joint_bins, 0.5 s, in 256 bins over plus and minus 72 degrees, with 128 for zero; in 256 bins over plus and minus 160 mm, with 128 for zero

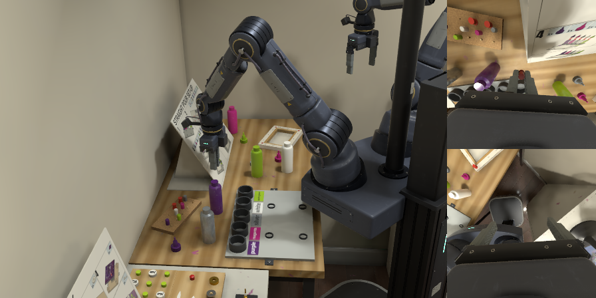R joints -1 -9 9 116 -19 78 15, 302 -240 332, 0 0 -100, 0 -100 0, 110. L joints 16 26 -4 109 -27 41 31, 409 345 119, 0 0 -100, 51 -86 0, 12. Torso joints 577. Base. Camera -768 1168 951, 71 -52 -48, -61 -79 -6

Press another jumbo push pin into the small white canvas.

128 128 128 128 128 128 128 255 101 140 130 124 126 131 156 1 128 128 128 128
